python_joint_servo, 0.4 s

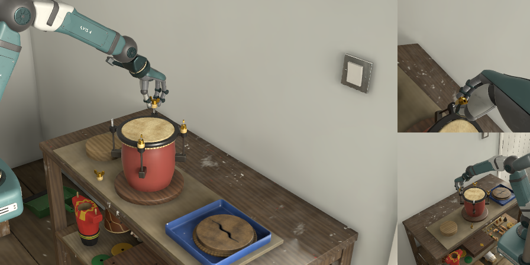R joints -4 21 103 19 0, 643 57 252, 1 0 -100, 100 8 0, 13, tips 15 31 124, 24 57 125, 6 60 126. Torso joints 619. Base. Camera -288 -1314 1029, 56 68 -47, 78 -62 2
arm.servo_j([-0.072, 0.365, 1.797, 0.329, -0.005])
arm.gripper.move(0.013)
arm.move_thumb(0.015, 0.031, 0.124)
arm.move_index(0.024, 0.057, 0.125)
arm.move_middle(0.006, 0.060, 0.126)
torso.move(0.619)
base.move(0.000, 0.000, 0.000)

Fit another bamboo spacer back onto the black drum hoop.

arm.servo_j([-0.073, 0.375, 1.807, 0.309, -0.005])
arm.gripper.move(0.000)
arm.move_thumb(0.015, 0.037, 0.123)
arm.move_index(0.023, 0.054, 0.124)
arm.move_middle(0.006, 0.055, 0.124)
